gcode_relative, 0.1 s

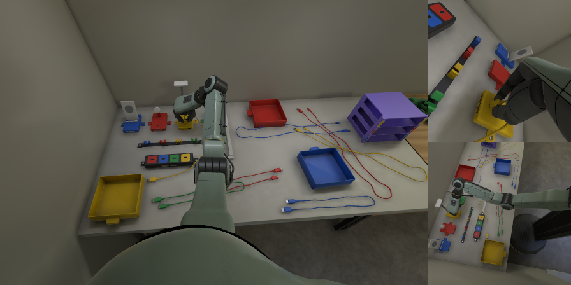R 782 -87 50, 25 1 -97, 35 93 10, 0, tips 16 43 149, 22 69 151, 8 54 76, -14 52 67. Base. Head -17 51. Camera 101 -22 721, 60 -18 -78, -29 -96 0

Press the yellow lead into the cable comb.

G91 G1 X0.4 Y-0.5 Z-0.1 A0.1 B-0.2 C-1.0 S0.4
